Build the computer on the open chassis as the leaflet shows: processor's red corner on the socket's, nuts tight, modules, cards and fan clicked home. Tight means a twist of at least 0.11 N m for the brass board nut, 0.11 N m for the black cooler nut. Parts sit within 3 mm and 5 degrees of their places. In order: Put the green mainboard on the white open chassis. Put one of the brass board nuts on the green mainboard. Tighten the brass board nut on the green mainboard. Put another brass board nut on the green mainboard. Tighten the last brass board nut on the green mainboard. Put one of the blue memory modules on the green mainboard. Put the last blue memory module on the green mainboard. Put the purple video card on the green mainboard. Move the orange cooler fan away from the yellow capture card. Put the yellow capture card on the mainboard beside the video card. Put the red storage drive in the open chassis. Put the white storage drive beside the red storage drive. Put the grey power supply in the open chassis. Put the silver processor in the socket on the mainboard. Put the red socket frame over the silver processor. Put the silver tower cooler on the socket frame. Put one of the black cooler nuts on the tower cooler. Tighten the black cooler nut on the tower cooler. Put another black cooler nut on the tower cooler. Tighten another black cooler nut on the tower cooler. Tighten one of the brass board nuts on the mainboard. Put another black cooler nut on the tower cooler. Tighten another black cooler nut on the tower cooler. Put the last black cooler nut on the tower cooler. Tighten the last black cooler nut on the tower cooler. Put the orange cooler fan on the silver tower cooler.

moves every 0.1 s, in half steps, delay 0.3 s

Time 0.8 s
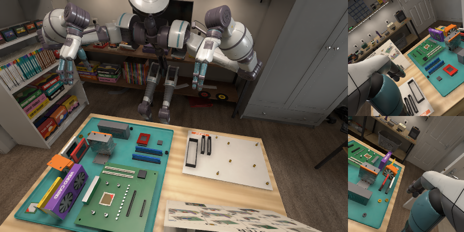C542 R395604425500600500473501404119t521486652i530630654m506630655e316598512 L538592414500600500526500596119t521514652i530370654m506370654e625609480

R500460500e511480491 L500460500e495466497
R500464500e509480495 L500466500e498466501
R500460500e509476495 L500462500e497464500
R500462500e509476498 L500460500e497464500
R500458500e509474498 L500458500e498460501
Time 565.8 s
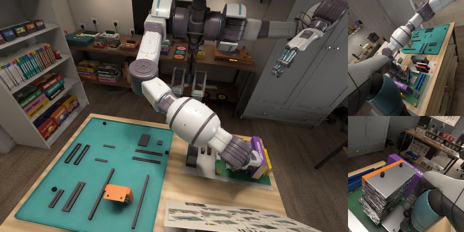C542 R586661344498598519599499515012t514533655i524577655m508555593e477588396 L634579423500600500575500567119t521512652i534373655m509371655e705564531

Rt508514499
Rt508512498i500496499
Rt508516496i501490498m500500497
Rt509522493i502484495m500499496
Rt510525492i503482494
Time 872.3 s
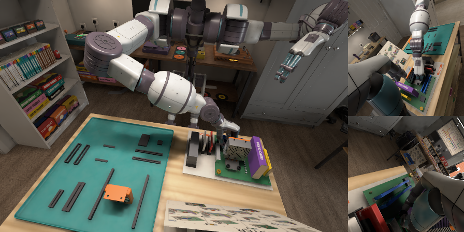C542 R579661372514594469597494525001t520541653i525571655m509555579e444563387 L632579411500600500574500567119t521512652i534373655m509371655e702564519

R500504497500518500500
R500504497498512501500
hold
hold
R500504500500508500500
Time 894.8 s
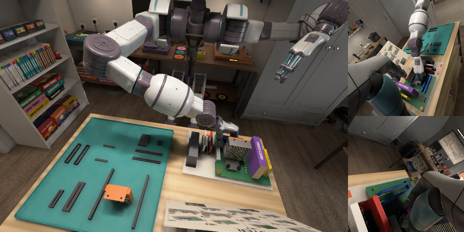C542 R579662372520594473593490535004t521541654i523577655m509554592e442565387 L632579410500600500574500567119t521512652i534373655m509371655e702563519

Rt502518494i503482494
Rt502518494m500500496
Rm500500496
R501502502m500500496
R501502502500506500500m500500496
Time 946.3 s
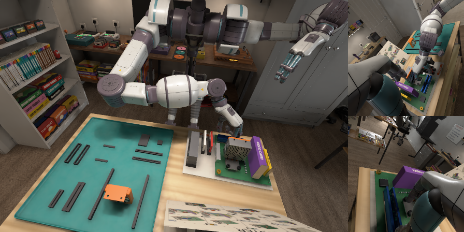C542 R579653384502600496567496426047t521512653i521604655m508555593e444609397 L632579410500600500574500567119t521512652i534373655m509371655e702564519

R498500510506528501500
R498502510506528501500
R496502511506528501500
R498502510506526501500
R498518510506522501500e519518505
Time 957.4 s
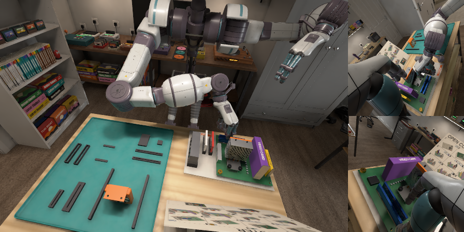C542 R577653387503600502541501409031t521521653i522592655m508555593e450616399 L632579411500600500574500567119t521512652i534373655m509371655e702563519

R505500488494470502500t500506500
R507500489496470501500t501504499i501493499m500500499e484472493
R508498488494472499500t500500499i500498500m500499500e485472492
R507498486493472501500t500503500m500499500
R507500489494472502500t500504499i500497499
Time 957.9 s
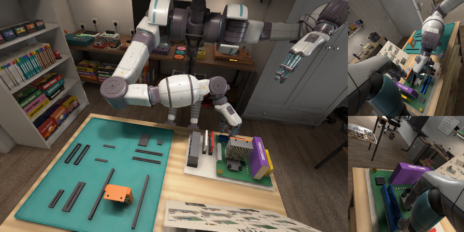C542 R579653384501600497564497423013t521534654i523581655m508555593e446611398 L632579411500600500574500567119t521512652i534373655m509371655e702564519

R507498489495472504500t501511498i502490497m500500497
R507500489497472503500t500501500i500501500m500501500
R507500486496472501500t500501500i500501500
R505502488493472501500t500504499i500497499m500500498
R503502487493472501500t499498501i499502501m500500501e489470493
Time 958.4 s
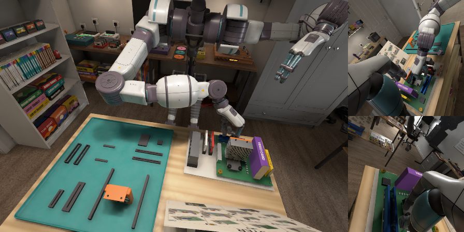C542 R581652381500600491582495443001t522541652i525572653m508554592e443603395 L632579411500600500574500567119t521512652i534373655m509371655e702564519

R501504489492472499500t500502500i500498500m500500499
R498506488492472499500t499496502i499506502m500500502
R497508490492474499500
R497508487490474498500
R497508487490474498500t500499500
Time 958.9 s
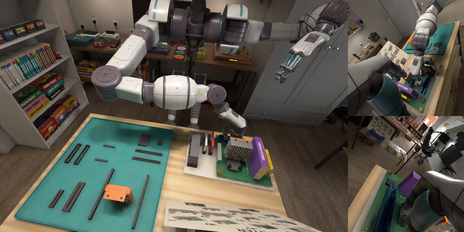C542 R582653377502599484594492467003t522541653i524574654m508554592e441596394 L632579410500600500574500567119t521512652i534373655m509371655e702564519

R495508488489474499500i500501500
R497508490489474499500
R497514490489476499500e495472494
R497520490492480499500e499478496
R498526491496486501500
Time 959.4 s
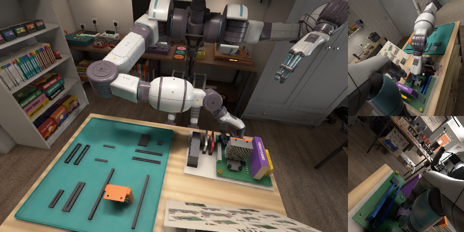C542 R581655374508597476599490492007t521538653i523578655m509554593e438591393 L632579410500600500574500567119t521512652i534373655m509371655e702564519

R499524493
R499520498
R500508500
hold
R500500500
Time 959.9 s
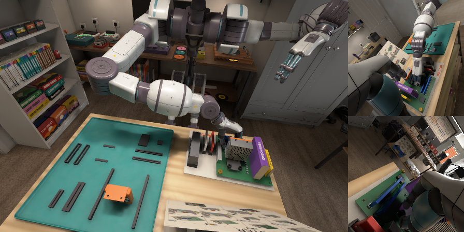C542 R581661371511595472599490506007t521538653i524578655m509554593e438588392 L632579410500600500574500567119t521512652i534373655m509371655e702563519

hold
Rt500504500i500496500
Rt500506500i500495500
Ri500495500
Rt500500499i501494500
Rt501505498i501495498
Rt501513496i502488496m500500496
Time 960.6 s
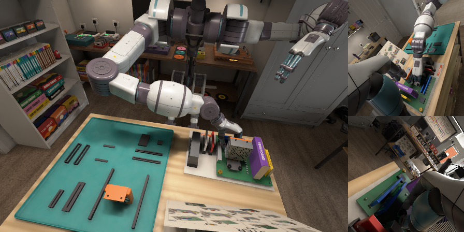C542 R581661371511595472599490506004t521540654i524575655m509554593e438588393 L632579410500600500574500567119t521512652i534373655m509371655e702563519

Rt502521494i503482493
Rt502521493i503481493
Rm500500496
R501500504m500500496
R501500504500504500500m500500496
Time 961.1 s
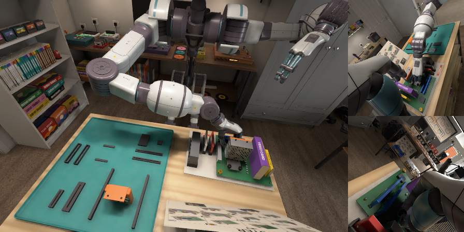C542 R581661371511595472599490506001t521542653i524573655m509554590e438588393 L632579410500600500574500567119t521512652i534373655m509371655e702563519

R501500504500510500500m500500496
R501500504500512500500
R503500503500514500500t504519494m500500496
R503500503498512501500
Rt505520494m500500497
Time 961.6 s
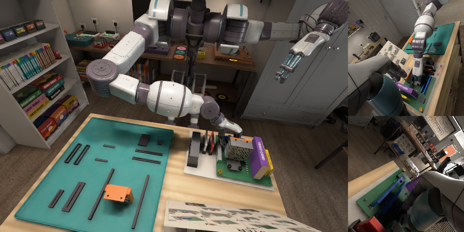C542 R581661371510595472599490502000t520543653i524573655m509555585e437591393 L632579410500600500574500567119t521512652i534373655m509371655e702563519

Rm500501497
hold
hold
R501500502500506500500
R501500502500512500500
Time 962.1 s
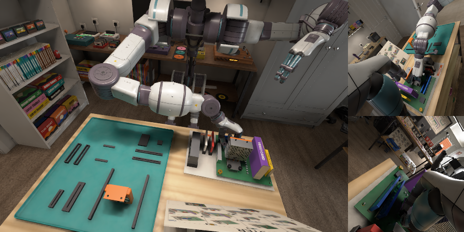C542 R581661372508595470599490495001t519543653i524572655m509555580e438595394 L632579410500600500574500567119t521512652i534373655m509371655e702563519

R501500502500514500500
R501500502500514500500
R501500502500510500500t507520493
hold
hold
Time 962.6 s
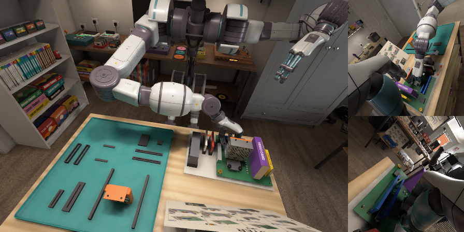C542 R581661372506595470599490488001t519543653i524572655m509556578e438598395 L632579411500600500574500567119t521512652i534373655m509371655e702563519

R501500502500506500500
R501500502500512500500
R500500500499516498500
R500500500499516498500t509521493i503482493
hold
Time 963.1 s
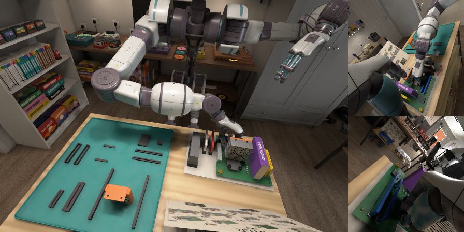C542 R581661372504595470598490482001t518542653i524572655m509556578e439601396 L632579410500600500574500567119t521512652i534373655m509371655e702563519

R501498502
Re503494495
hold
hold
R501498502500508500500
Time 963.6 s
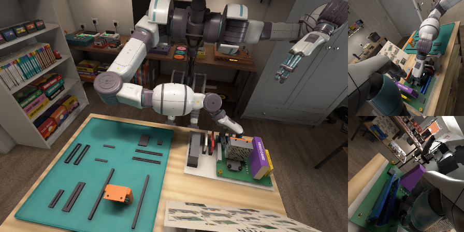C542 R581661371502595469596489473001t519542653i524572655m509556578e440605398 L632579410500600500574500567119t521512652i534373655m509371655e702563519

R501500502500514500500t510521493i503483494
R503500503500514500500
R503500503500514500500
R501500504500510500500
hold
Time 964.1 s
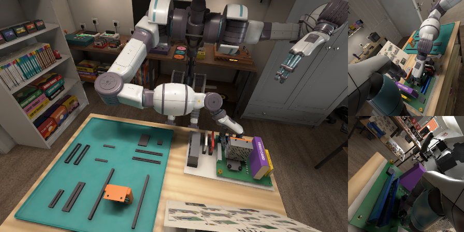C542 R581661371501595469594489469001t519542653i524572654m509556578e441606398 L632579410500600500574500567119t521512652i534373655m509371655e702564519

hold
R502500506500506500500t511521493
R502500506500512500500
R505500506501514502500
R506500508500514500500
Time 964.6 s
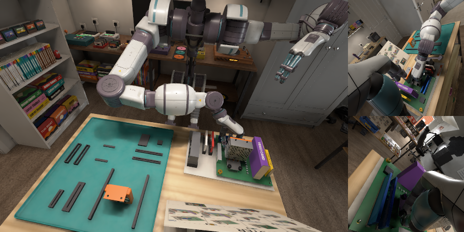C542 R581661371499595469592489463001t519543653i524572655m509556578e442609398 L632579410500600500574500567119t521512652i534373655m509371655e702564519

R505500509500510500500
R504500507
hold
Rt512520493
R501500502
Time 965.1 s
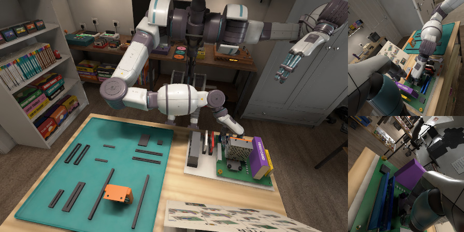C542 R581661371495595469588489453000t519543653i524572655m509556578e445612399 L632579410500600500574500567119t521512652i534373655m509371655e702564519

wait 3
Rt509517495i502486495
Rt504507498i501494498
Rt500499500i500501500
hold
Rt501500500i500501500
Rt502500500
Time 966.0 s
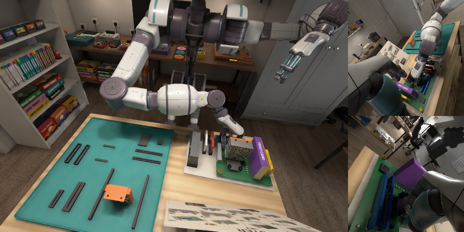C542 R580661370495595469588490453000t521543653i524572655m509556578e444612399 L632579410500600500574500567119t521512652i534373655m509371655e702564519

Rt502499500i500502500
R500500500t502498499i500503499
hold
Ri500501500
hold
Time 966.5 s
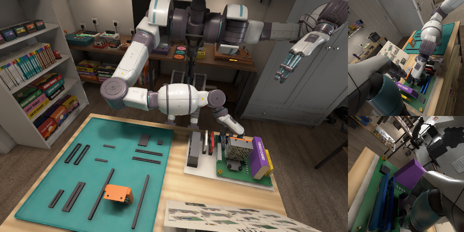C542 R581661371495595469587490453005t521539653i524575655m509556578e445612399 L632579411500600500574500567119t521512652i534373655m509371655e702564519

R501500502500496503500m500500502
R502500506500490503500t500500501i500501500m500499507
R503496503501480502500i499501500m500499505
R498494501503472500500m500499509
R496494498503468500500m500501505
R496498498502466499500m500501505
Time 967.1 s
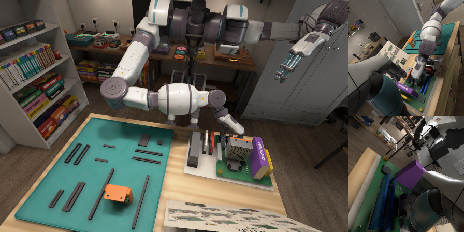C542 R581661372495595469589491456007t522538652i524577655m509555581e445611398 L632579411500600500574500567119t521512652i534373655m509371655e702564519

R497500497502466499500m500500503e478450490
R499502498502466499500m500500503
R499502498500466497500
R497504500500468497500m500500502
R497500497502478499500
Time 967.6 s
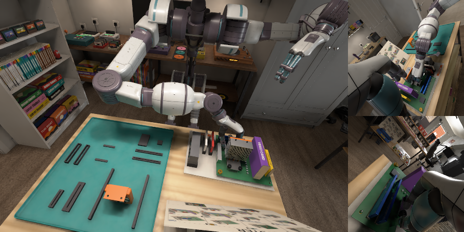C542 R581661372503595470598491483008t521538653i523578655m509555590e439601396 L632579410500600500574500567119t521512652i534373655m509371655e702564519

R499500496502490499500
hold
hold
hold
hold
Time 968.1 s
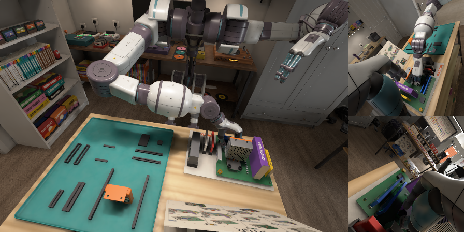C542 R581661371511595471599490505007t521538653i523578655m509555592e437591393 L632579410500600500574500567119t521512652i534373655m509371655e702564519

Rt500503500i500498500
Rt500505500i500496500
Rt500505500
Rt500500499i501496500
Rt500499499i501496500
Rt501507498i501495498
Rt501516496i501488496m500500496
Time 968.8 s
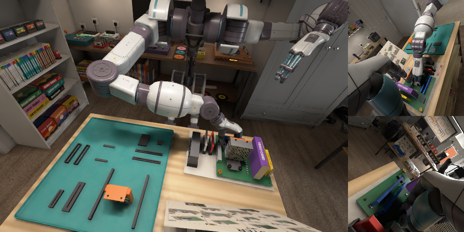C542 R581661371511595471599490506004t521541654i524575655m509555592e437591393 L632579410500600500574500567119t521512652i534373655m509371655e702564519

Rt502524493i503482493
R500500503
R501502504i503482493m500500496
R502502506500502500500m500500496
R502502506500506500500m500500496
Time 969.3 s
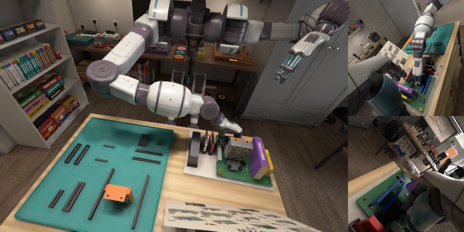C542 R581661371511595471599490506001t521543653i524573654m509555589e437591394 L632579410500600500574500567119t521512652i534373655m509371655e702564519

R501502504500510500500t504521493m500500496
R501502504500512500500
R503502503500512500500m500500496
hold
Rt506521493m500501497
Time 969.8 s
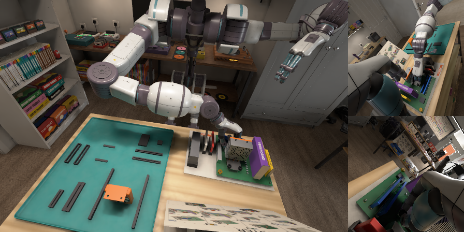C542 R581661372510595471599490500000t520543653i524573654m509555583e437595395 L632579410500600500574500567119t521512652i534373655m509371655e702564519

hold
hold
R501502504500506500500
R501502504500510500500
R504502505500512500500e504516502
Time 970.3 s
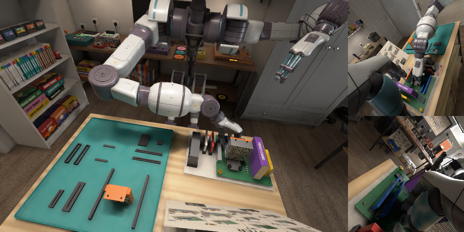C542 R581661372509595470599490496001t519543653i524572654m509556579e437597395 L632579410500600500574500567119t521512652i534373655m509371655e702564519

R503500503500512500500
R503500503500508500500
hold
Rt508521493m500500499
hold
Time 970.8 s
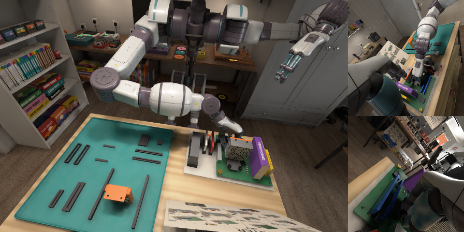C542 R581661372506595469599490487001t519543653i524572654m509556579e438600396 L632579410500600500574500567119t521512652i534373655m509371655e702564519

R503502503502502499500
R503502503502506499500
R503502503500510500500
R504502505500512500500
R504502505500512500500
R503500503500508500500t510521493i503483494
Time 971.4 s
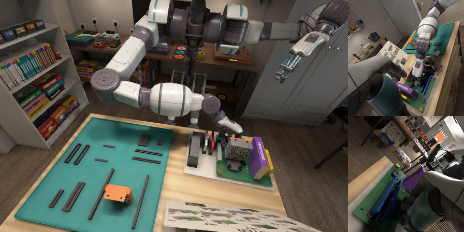C542 R581661372505595470598489484001t519543653i524572654m509556578e438601397 L632579410500600500574500567119t521512652i534373655m509371655e702564519

R503500503500504500500
hold
hold
R504502505500506500500
R504502505500512500500
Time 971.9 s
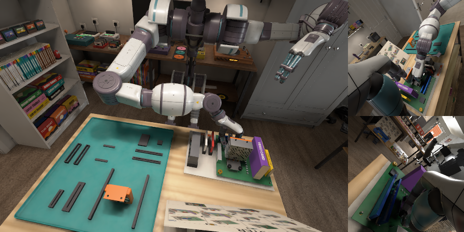C542 R581661372503595469597489477001t518543653i525572654m509556578e439605397 L632579410500600500574500567119t521512652i534373655m509371655e702564519

R504502505500514500500t511522493
R504502505500512500500
R504502505500508500500
Rt513522493
hold
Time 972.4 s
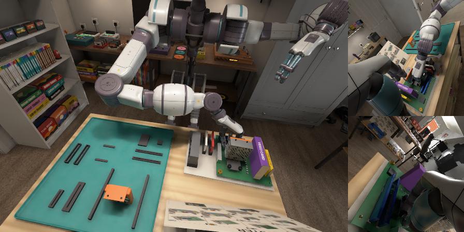C542 R581661372501595469595489470001t518542653i525572654m509556578e440608398 L632579410500600500574500567119t521512652i534373655m509371655e702564519

hold
R500500497
Rt494515494i503485494
Rt491507497
hold
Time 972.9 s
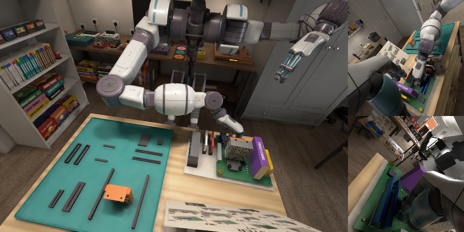C542 R582661373501595469594489468000t532554650i525568653m509556578e441609399 L632579411500600500574500567119t521512652i534373655m509371655e702564519

Rt493506498i501485494
Rt493502500i501488496m500500502
Rt491491502i500498499m500499507
Rt490481504i499508501m500497510
Rt489479504i498510502m500499507
